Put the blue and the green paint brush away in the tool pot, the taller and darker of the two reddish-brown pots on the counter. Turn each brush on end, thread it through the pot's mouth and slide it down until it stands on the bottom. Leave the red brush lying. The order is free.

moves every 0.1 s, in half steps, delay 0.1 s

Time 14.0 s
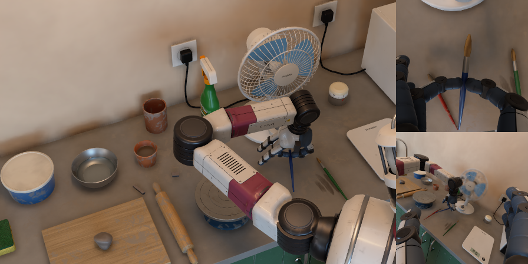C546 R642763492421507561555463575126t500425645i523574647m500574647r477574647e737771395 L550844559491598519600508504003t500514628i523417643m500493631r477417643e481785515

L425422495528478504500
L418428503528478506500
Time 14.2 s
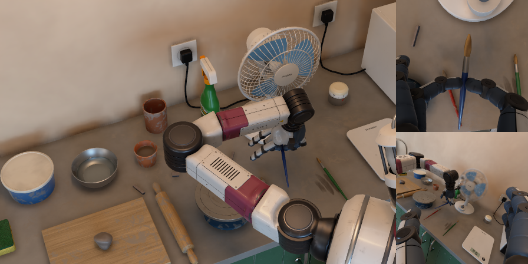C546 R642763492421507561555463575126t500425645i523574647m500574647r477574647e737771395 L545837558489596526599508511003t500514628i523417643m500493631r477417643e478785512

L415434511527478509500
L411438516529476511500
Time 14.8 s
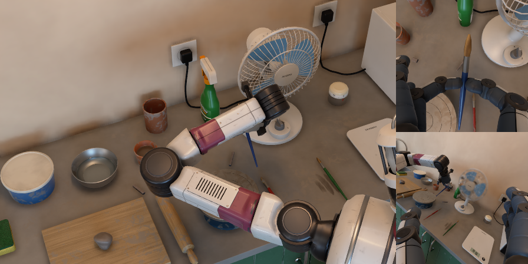C546 R642763492421507561555463575126t500425645i523574647m500574647r477574647e737771395 L517818563473583549593509537003t500514628i523417643m500493631r477417643e467789495

L403472545527478512500
L406476548527480515500
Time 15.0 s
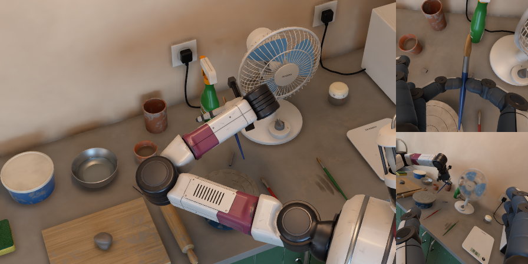C546 R642763492421507561555463575126t500425645i523574647m500574647r477574647e737771395 L504813568464575556588507547003t500514628i523417643m500493631r477417643e464792489

L406480552527480515500
L406484555527480515500
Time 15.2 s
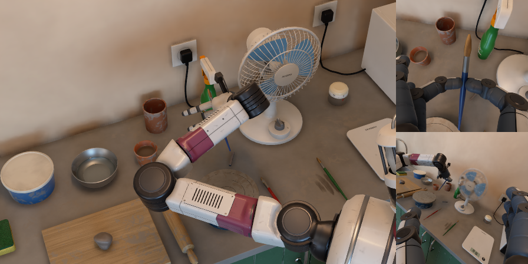C546 R642763492421507561555463575126t500425645i523574647m500574647r477574647e737771395 L494811573457567560584507554003t500514628i523417643m500493631r477417643e463793486

L407490560525482516500
L409492563526484518500
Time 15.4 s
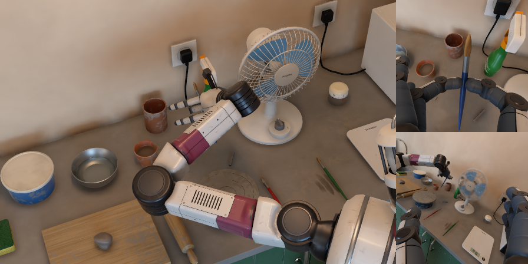C546 R642763492421507561555463575126t500425645i523574647m500574647r477574647e737771395 L484809579449560562580506560003t500514628i523417643m500493631r477417643e463794485

L413494567526484518500
L416496571526484518500
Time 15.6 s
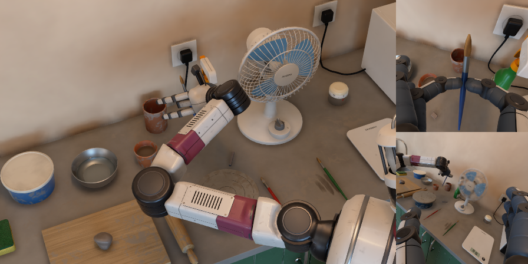C546 R642763492421507561555463575126t500425645i523574647m500574647r477574647e737771395 L475808586442551564576505565003t500514628i523417643m500493631r477417643e463794486

L418500574526484520500
L422502576527486522500i500500499m500505498r500500499
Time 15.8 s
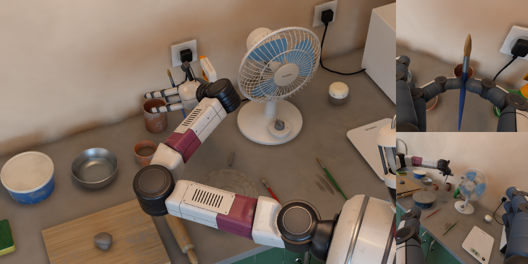C546 R642763492421507561555463575126t500425645i523574647m500574647r477574647e737771395 L465807593435542564571503570003t500514628i523417643m500493631r477417643e464793489

L430504580526488523500
L439504578524490522500t500496498i500501500r500501500
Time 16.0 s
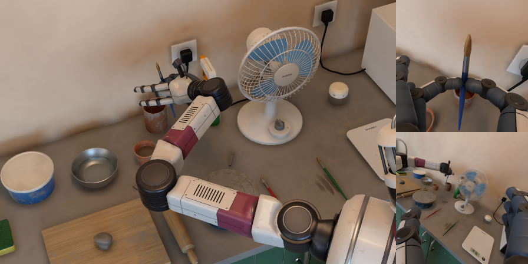C546 R642763492421507561555463575126t500425645i523574647m500574647r477574647e737771395 L457807601429530564567502574003t500514628i523418643m500493631r477418643e466792493

L456504564519494518500
L474504545513498513500
